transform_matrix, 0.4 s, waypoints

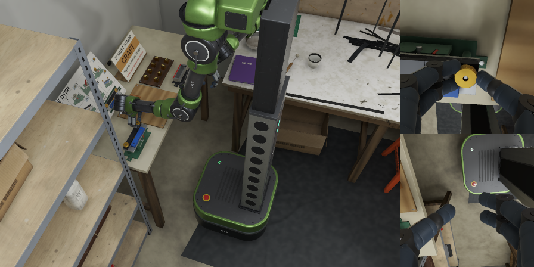R 195 -77 1051, 0 0 -100, -100 -1 0, 27, tips 0 -22 146, 12 21 147, -12 22 146. L 507 127 873, 0 1 -100, -1 -100 -1, 16, tips 0 17 144, 12 -16 146, -12 -16 146. Base. Camera -238 1089 2369, 23 -54 -81, -94 -34 -4
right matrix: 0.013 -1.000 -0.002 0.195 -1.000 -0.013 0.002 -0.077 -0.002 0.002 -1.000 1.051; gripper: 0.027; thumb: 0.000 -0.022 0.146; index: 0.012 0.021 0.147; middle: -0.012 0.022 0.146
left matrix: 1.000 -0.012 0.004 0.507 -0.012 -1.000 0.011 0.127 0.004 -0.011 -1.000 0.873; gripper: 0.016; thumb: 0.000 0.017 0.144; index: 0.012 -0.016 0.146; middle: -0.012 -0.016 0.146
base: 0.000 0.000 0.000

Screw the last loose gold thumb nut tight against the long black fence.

right matrix: 0.013 -1.000 -0.003 0.195 -1.000 -0.013 0.001 -0.077 -0.001 0.003 -1.000 1.051; thumb: 0.000 -0.022 0.145
left matrix: 0.447 -0.895 0.003 0.505 -0.895 -0.447 -0.003 0.128 0.004 -0.001 -1.000 0.873; gripper: 0.001; thumb: 0.000 0.002 0.138; index: 0.012 -0.005 0.142; middle: -0.012 -0.006 0.142
